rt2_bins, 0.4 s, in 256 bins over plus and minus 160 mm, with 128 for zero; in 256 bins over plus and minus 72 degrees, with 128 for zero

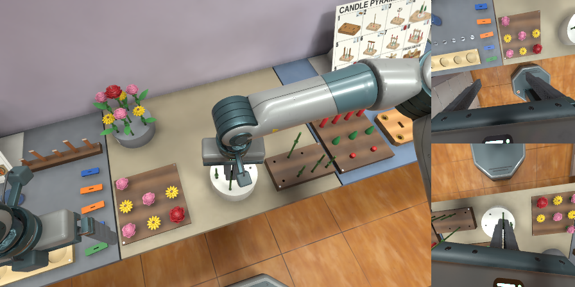R 529 -7 170, 2 -1 -100, 26 96 0, 5. L 442 354 245, 0 0 -100, 0 -100 0, 128. Base. Camera 298 90 793, 47 -12 -88, -29 -96 -2

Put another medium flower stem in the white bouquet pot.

0 128 128 120 128 128 128 255 128 128 128 128 128 128 0 128 128 128
